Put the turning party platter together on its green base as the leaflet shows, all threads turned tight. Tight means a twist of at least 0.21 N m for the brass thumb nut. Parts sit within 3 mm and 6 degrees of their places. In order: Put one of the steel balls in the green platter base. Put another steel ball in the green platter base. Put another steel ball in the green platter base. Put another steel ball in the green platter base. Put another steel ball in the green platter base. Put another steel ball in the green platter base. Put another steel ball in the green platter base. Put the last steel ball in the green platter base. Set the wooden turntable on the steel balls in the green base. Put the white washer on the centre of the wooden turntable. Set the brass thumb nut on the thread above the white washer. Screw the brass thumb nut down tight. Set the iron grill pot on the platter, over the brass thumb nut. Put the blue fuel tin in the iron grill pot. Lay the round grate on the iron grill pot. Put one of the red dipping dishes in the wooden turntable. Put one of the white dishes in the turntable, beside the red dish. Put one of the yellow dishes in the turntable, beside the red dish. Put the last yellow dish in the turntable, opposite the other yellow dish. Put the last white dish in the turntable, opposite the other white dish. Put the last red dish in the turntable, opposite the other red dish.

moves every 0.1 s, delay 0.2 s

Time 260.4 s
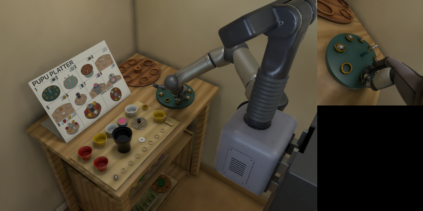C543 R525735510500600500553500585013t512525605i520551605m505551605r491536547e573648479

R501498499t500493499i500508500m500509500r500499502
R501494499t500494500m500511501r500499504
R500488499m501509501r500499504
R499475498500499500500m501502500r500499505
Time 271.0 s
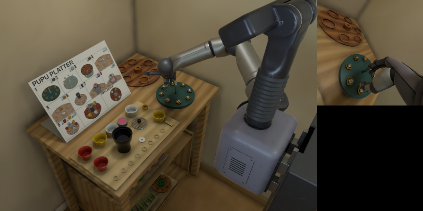C543 R511715513500600500529500596030t512517605i520560605m505561605r491534555e573639478

B502497500
B509490500
B519480500
B530471500
B537463500
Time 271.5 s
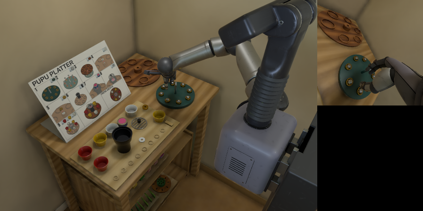C543 R511714517500600501529500596030t512517605i520560605m505561605r491534555e572639484

B542458501
B544456501
B544457500
B540460500
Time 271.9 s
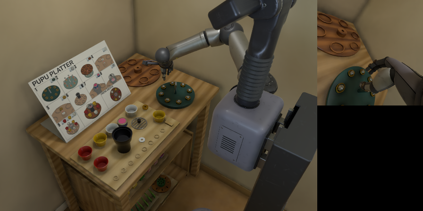C543 R508715539500600500529500596030t512517605i520560605m505561605r491534555e569639507

B534466500
B526474501
B517484500
B507493500
